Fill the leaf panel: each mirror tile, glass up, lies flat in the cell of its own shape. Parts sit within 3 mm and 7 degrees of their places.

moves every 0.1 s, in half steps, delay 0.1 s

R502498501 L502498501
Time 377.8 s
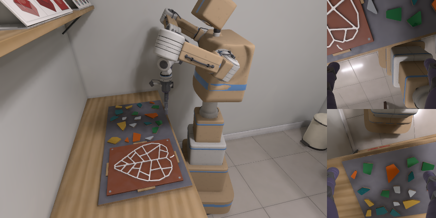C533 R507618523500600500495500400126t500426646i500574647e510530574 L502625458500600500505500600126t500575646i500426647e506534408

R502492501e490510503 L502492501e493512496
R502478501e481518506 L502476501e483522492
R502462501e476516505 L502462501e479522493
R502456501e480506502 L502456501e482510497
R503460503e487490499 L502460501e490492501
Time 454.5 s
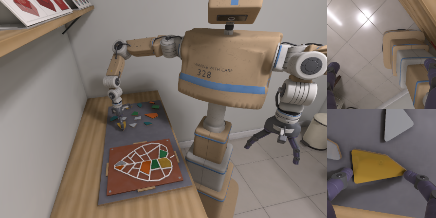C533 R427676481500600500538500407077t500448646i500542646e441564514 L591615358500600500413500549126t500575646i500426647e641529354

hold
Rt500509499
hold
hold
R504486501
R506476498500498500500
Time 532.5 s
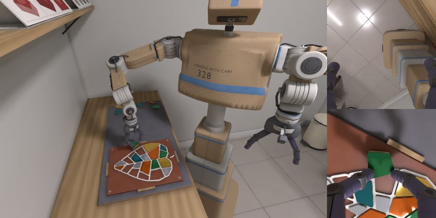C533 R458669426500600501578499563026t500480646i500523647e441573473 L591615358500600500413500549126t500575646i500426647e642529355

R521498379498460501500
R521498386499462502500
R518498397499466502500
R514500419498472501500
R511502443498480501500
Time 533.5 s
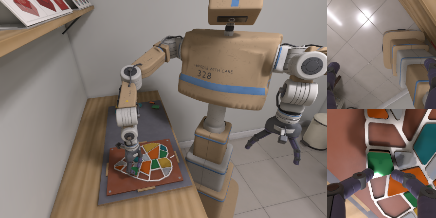C533 R464671389500600500544500590026t500480646i500523647e464575436 L591615358500600500413500549126t500575646i500426647e642529355

hold
hold
hold
R500498506
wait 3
R499498504
R499500504
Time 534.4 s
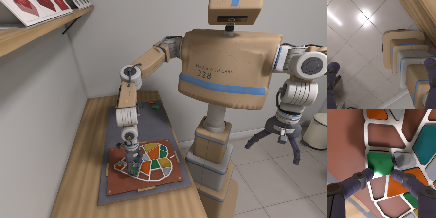C533 R463671389499600500544500590026t500480646i500523647e464575436 L591615358500600500413500549126t500575646i500426647e642529355

R499504504499502498500
R501506504
R503506503
R503506503
hold
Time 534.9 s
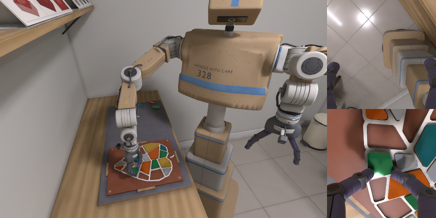C533 R463673389500600500545500589026t500480646i500523647e464576436 L591615358500600500413500549126t500575646i500426647e642529355

hold
R499498504
hold
hold
R502498506t500510496i500483494
Rt500504498i500491497
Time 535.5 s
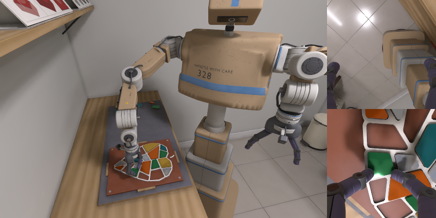C533 R463674389500600500545500589026t500480646i500523647e465576436 L591615358500600500413500549126t500575646i500426647e642529355

Rt500498499i500499499
Rt500496500i500502500
Rt500496500i500503500
hold
R501494504
R501490504t500498500
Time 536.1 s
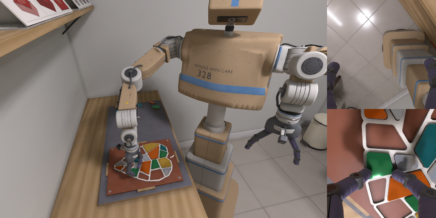C533 R463674390500600500545500589031t500476646i500524646e465577436 L591615358500600500413500549126t500575646i500426647e642529355

Rt500500501
R501494504
Rt500501500
hold
hold
R501490504t500488500i500511500
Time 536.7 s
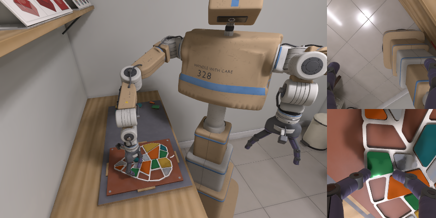C533 R463673390500600500545500589032t500476646i500525646e464576436 L591615358500600500413500549126t500575646i500426647e642529355

R499486504t500485500i500514500
R491484519500504500500
R482484540500510500500
R475488572500516500500
R473494595500520500500e433492578
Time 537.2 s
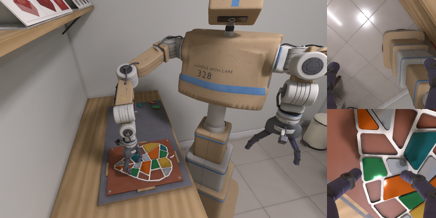C533 R462670393500600500548500588060t500461646i500537646e459574440 L591615358500600500413500549126t500575646i500426647e642529355

R478496610500524500500
R485496621500528500500
R494498624501528498500
R501498627501528498500
R506498623502526499500
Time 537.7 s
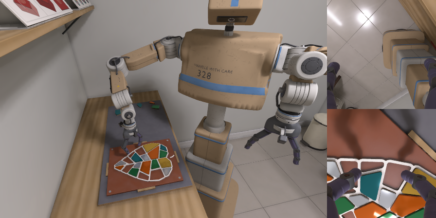C533 R457670425500600499569501573061t500461646i500538646e443573466 L591615358500600500413500549126t500575646i500426647e642529355

R511498624502526499500
R515500625502528499500
R517500624500528500500
R521502623499528498500
R525506622501528498500
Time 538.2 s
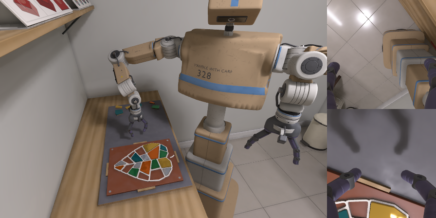C533 R460670457499600500585501553061t500461646i500538646e438572495 L591615358500600500413500549126t500575646i500426647e642529354

R527506621502528499500
R526504619500526500500
R529502621500526500500
R530500620500528500500
R532498620499528498500e536448575 Le498502499
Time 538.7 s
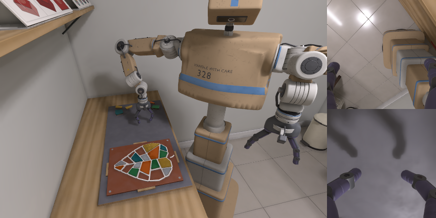C533 R467672489500600500595500531061t500461646i500538646e443564520 L591614358500600500413500549126t500575646i500426647e642529354

R535496621499528498500e537448564
R536498617498528501500e526456538
R534498619498528501500e507466509
R532496610498526501500e495492491
R528498596499524502500e489514484
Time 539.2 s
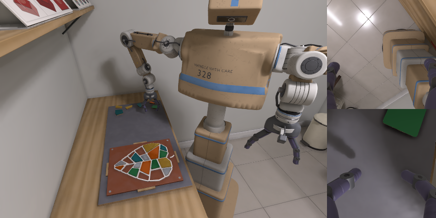C533 R476672521501600501600499506061t500461646i500538646e450552533 L591614358500600500413500549126t500575646i500426647e642530354

R523498581499520502500e490528488
R519498557498514501500e491528490
R511502532500508500500
R509504516
hold
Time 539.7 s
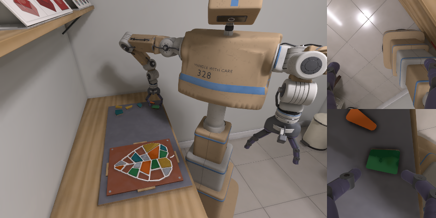C533 R480672537500600500600500492061t500461646i500538646e448557530 L591614358500600500413500549126t500575646i500426647e641530354

hold
hold
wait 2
R503498497
hold
hold
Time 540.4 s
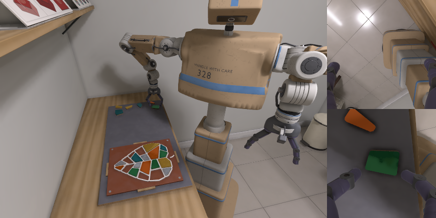C533 R481673537500600500600500492061t500461646i500538646e448558530 L591615358500600500413500549126t500575646i500426647e641530354

hold
R502508501t500505500i500495500
R502518499
R502516499t500505500i500495500
R502510501t500505500i500495500
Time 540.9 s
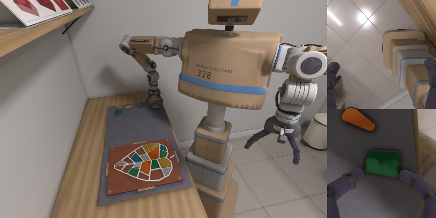C533 R481675536500600500600500492053t500465646i500535646e448560529 L591615358500600500413500549126t500575646i500426647e641530354

Rt500505500i500495500
Rt500505500i500495500
Rt500502500i500497500
Rt500507498i500490498
Rt500509498i500487497
Rt500509498i500487497
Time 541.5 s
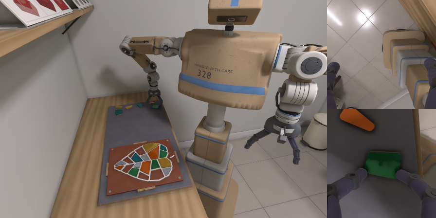C533 R481676537500600500600500492044t500469646i500530647e448562529 L591615358500600500413500549126t500575646i500426647e641530354

Rt500508498i500487497
Rt500509498i500486496
R502498499t500510498i500485496
R502488499
R501478498
R498476484498490501500
R491480463498476501500e497470497 Le498500501
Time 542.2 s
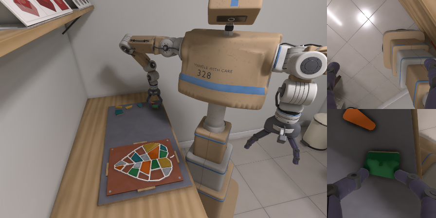C533 R481674536500600500600500493039t500472646i500528646e448559529 L590614358500600500413500549126t500575646i500426647e641530354

R484486436500462500500
R476492415500450500500
R471496398500442500500
R471496392500436500500
R473496391500434500500
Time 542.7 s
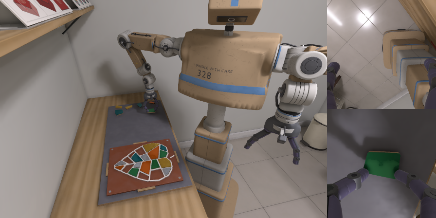C533 R474672515500600500594500534039t500472646i500528646e447552528 L590615358500600500413500549126t500575646i500426647e641530354

R472496389500432500500
R471498392500434500500
R473498391500434500500
R475494391502434499500
R474492389502434501500
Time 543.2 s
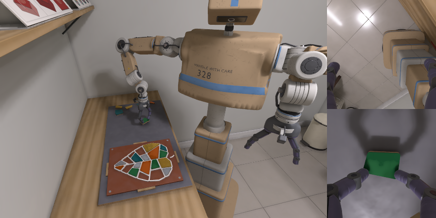C533 R466672485501600499557501582039t500472646i500528646e444562523 L590615358500600500413500549126t500575646i500426647e642530354

R476488386501434502500
R481486389501434502500e487552410
R485488390502434501500
R486490385501432502500
R495492387500434500500e498516390
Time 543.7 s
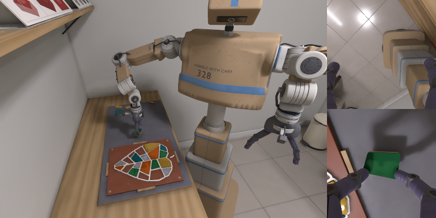C533 R459669455500600500500500600039t500472646i500528646e441577502 L591615358500600500413500549126t500575646i500426647e642530354

R501496387500434500500e501496379
R514496396499440502500e508486383
R526498409499444502500e515482394
R537500439498454501500e517490420
R539504470498468501500
